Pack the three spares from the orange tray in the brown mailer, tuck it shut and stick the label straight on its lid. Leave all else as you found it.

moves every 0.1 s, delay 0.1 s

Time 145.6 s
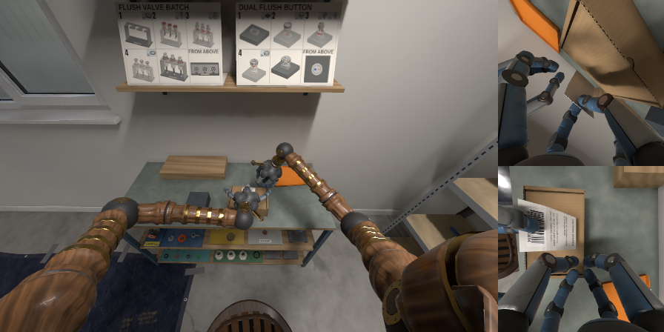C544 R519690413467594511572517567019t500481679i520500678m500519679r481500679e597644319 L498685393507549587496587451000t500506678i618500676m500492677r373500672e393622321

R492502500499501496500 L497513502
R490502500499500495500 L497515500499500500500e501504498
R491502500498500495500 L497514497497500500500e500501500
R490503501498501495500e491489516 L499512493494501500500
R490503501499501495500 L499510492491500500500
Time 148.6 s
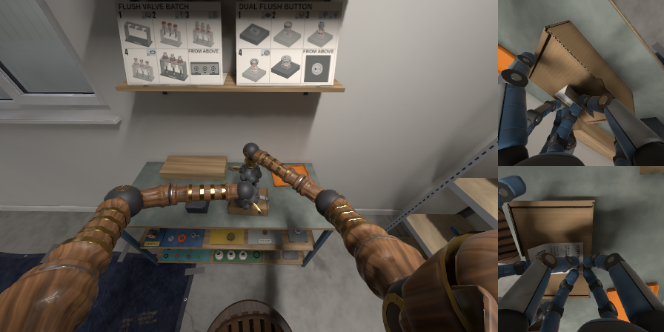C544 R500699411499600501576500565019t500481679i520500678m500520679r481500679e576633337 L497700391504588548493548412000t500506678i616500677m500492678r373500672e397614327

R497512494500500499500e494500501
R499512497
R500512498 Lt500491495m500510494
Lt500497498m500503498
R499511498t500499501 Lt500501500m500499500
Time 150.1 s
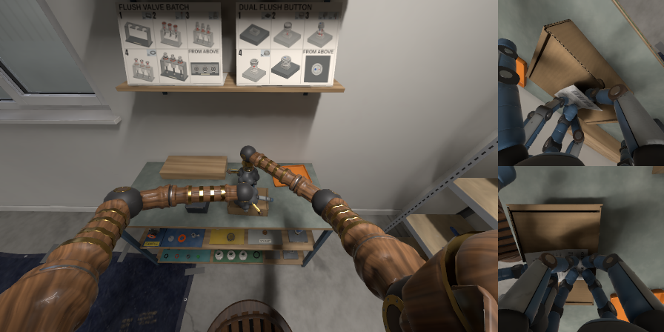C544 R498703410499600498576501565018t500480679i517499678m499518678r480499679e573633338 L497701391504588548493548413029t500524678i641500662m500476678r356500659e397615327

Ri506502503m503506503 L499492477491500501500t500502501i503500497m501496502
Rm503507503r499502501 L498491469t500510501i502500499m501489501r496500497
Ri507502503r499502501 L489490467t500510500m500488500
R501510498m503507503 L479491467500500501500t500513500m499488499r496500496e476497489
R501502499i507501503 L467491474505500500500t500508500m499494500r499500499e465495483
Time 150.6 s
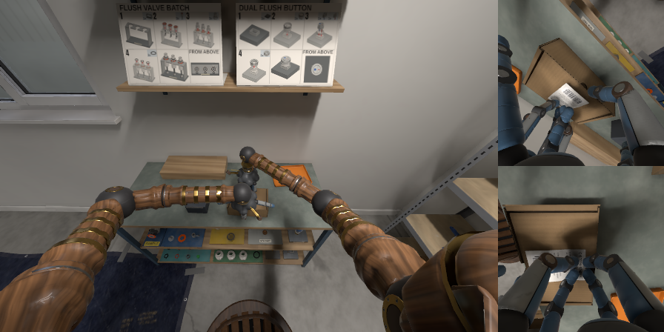C544 R497703411500600501576500565018t500481678i518500678m500518678r481500678e573634338 L493696378504591541493541409050t500534679i646500657m501464679r355500658e392614327

R500494496t500497501i507501503 L457491482510499500500e456496475
R499494479i507501503m501507503r498501501 L452491488513499500500e453497469
R498498464t500501500i501500500m499499500r500499500 L451491490515500499500e454496465
R499505472i497499498m498496498 L454491490515500499500e457497463
R500508490i495499498m498495498 L457492491515499499500e463498463
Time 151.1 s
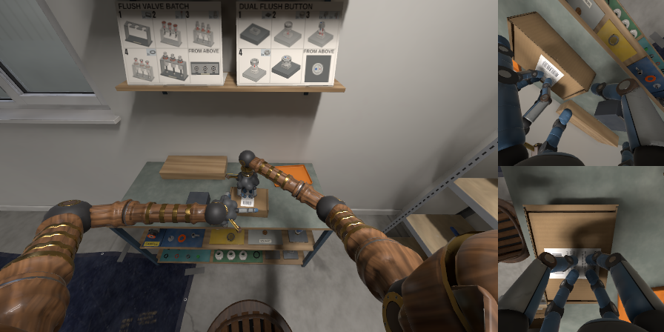C544 R497702400500600501576499565025t500479679i524501681m502524681r480501680e577638333 L469691370505580560494560420061t500540679i646500658m500460679r354500658e369611311

R500508499 L466495495512499500500
Ri498499500 L477498498508500500500
R501500499i499499500m499499500r500499500 L489499499
R501493496
R500493483i500499500 L501500499
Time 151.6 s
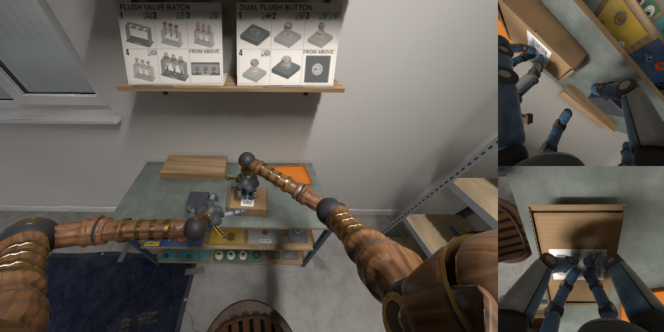C544 R497703399501600501576499565020t500480679i520500679m500520679r480500679e578639333 L456688369506569572495572431061t500540679i646500658m500460679r354500658e355610296

R499498471e507509489
R499506477
R500509491
R501508499
Rm500501500
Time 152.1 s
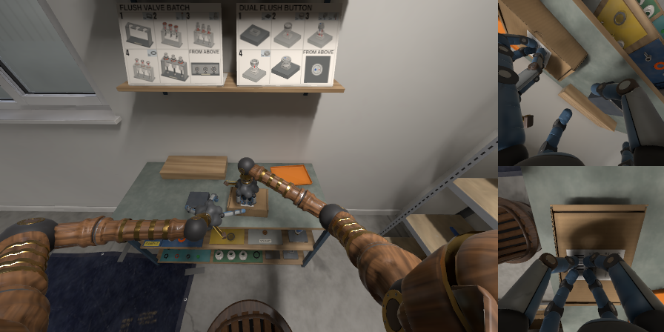C544 R496704391500600501576499565019t500481679i519500679m500519679r480500679e580643329 L456689369506569572495572431061t500540679i646500658m500460679r354500658e355610297

R501497501
R503487500500500500500t500497500i503501501m501504501r498501500
R511478498503500502500t500491499i509500500m500509500r492500499
R520475496506500505500t500487500i514500500m500513500r487500500e527503488
R529476494508500508500t500488500i513500500m500512500r487500500e536509477
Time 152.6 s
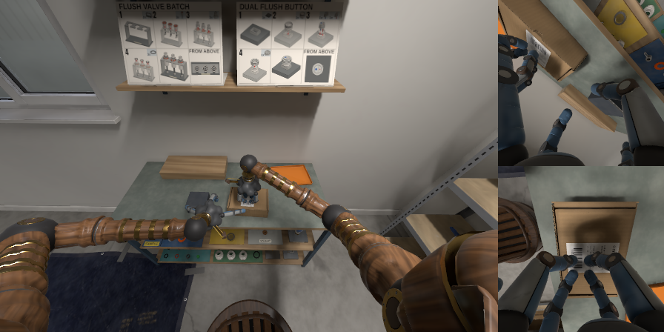C544 R500697390498600504576499565030t500475679i524500679m500524679r477500678e583643327 L456689368506570572495572431061t500540679i646500658m500460679r354500658e355610296

R536477493510500509500e539514467
R538478493511500510500e538516460
R538478494511500510500e534515458
R536479494510500509500m500501500e529514457
R535480494510500509500e524513457
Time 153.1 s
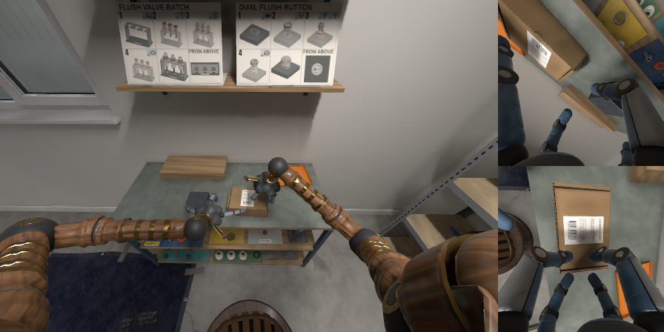C544 R518684388480595524576499565049t500465679i535500679m500534679r466500679e603651307 L456689369506570572495572431061t500540679i646500658m500460679r354500658e354610296

R530483495508500508500
R522487496506500506500
R512492498504500503500
hold
R500500499
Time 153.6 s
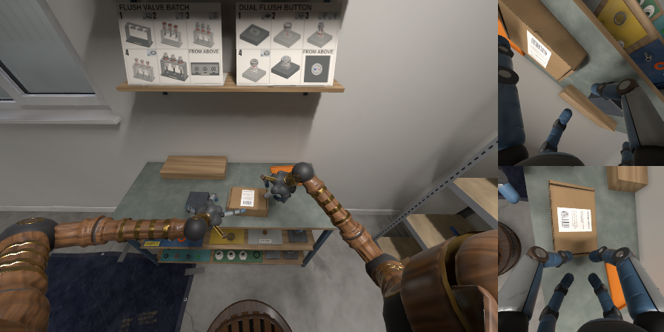C544 R529677387470588536576500565050t500465679i535500679m500535679r466500679e611657288 L456689369506570572495572431061t500540679i646500658m500460679r354500658e354610297

hold
hold
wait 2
R501499498 L500499499
hold
hold
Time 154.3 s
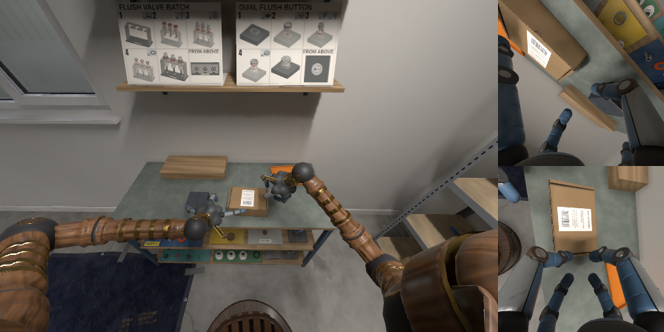C544 R530677387470588536576500565050t500465679i535500679m500535679r466500679e612657288 L456689369506570572495572431061t500540679i646500658m500460679r354500658e354610296

L500499499
hold
hold
hold
hold
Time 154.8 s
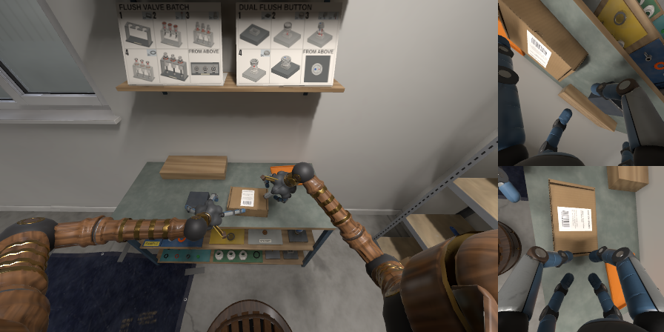C544 R530677387470588536576500565050t500465679i535500679m500535679r466500679e612657288 L456688369506570572495572431061t500540679i646500658m500460679r354500658e354610297

hold
hold
hold
hold
hold
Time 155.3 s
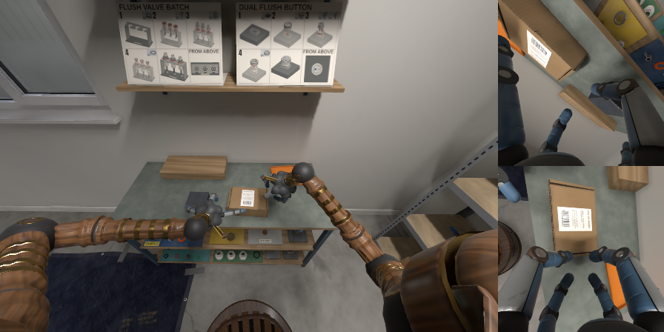C544 R530677387470588536576500565050t500465679i535500679m500535679r466500679e612657288 L456688369506570572495572431061t500540679i646500658m500460679r354500658e354610297

done
